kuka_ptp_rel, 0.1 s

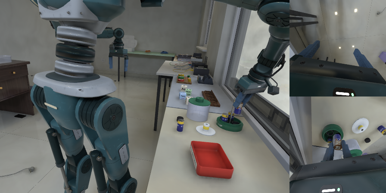R joints -4 77 -20 86 97 -55 -62, 379 -493 130, 21 27 -94, -80 60 -1, 25. L joints 47 40 -57 95 59 -94 44, 463 218 168, 0 0 -100, 0 100 0, 110. Torso joints 494. Base. Camera -394 -492 369, 82 48 -33, 52 -85 6

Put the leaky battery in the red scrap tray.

R: PTP_REL {A1 -1.76, A2 7.41, A3 -7.23, A4 5.42, A5 5.55, A6 11.26, A7 4.82}
R: GRIP(0.2)
L: PTP_REL {A1 0.04, A2 0.05, A3 0.04, A4 0.22, A5 0.03, A6 -0.15, A7 0.13}
